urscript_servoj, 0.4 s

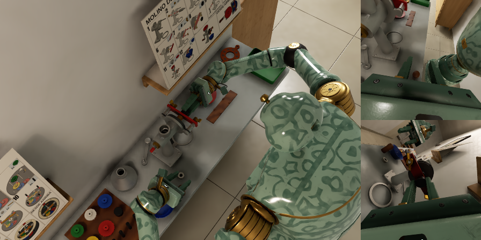R joints 68 41 -79 87 -26 52 163, 518 -33 949, 0 100 0, 22 0 98, 26. L joints 30 71 -29 126 -87 71 -77, 374 186 934, -1 -80 -61, -100 1 0, 42. Torso joints 270. Base. Camera -8 537 2315, 33 -34 -88, -79 -61 -7
servoj([1.1921, 0.7097, -1.3761, 1.5141, -0.4481, 0.9146, 2.8374]) # right
rq_move(194) # right
servoj([0.5228, 1.2319, -0.5023, 2.2069, -1.5193, 1.2371, -1.3365]) # left
rq_move(157) # left
set_torso([0.270])
set_base([0.000, 0.000, 0.0000])

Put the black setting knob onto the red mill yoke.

servoj([1.1926, 0.7026, -1.3749, 1.5119, -0.4402, 0.9130, 2.8461]) # right
rq_move(159) # right
servoj([0.5209, 1.2326, -0.5018, 2.2060, -1.5179, 1.2361, -1.3390]) # left
